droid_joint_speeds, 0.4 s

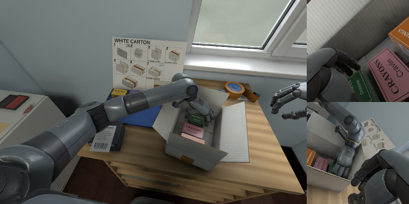R joints -5 61 35 126 106 -88 -28, 434 -343 243, 11 15 -98, 54 82 18, 14, tips 17 32 123, 25 61 125, 6 62 124, -14 62 121. L joints 57 18 -56 84 80 -66 -41, 519 -141 32, 3 -4 -100, 23 97 -3, 84, tips 17 4 124, 28 -96 125, 6 -97 125, -17 -97 121. Torso joints 658. Base. Camera 128 12 561, 66 11 -74, 16 -99 0

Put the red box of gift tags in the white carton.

[0.00, 0.00, 0.00, 0.00, 0.00, 0.00, 0.00, 0.86, 0.000, 0.000, 0.000, 0.000, 0.000, 0.000, 0.000, 0.000, 0.000, 0.000, 0.000, 0.000, 0.21, 0.08, 0.20, 0.19, 0.13, -0.26, 0.21, 0.12, 0.000, 0.000, 0.000, 0.000, 0.000, 0.000, 0.000, 0.000, 0.000, 0.000, 0.000, 0.000, -0.001, 0.000, 0.000, 0.000]
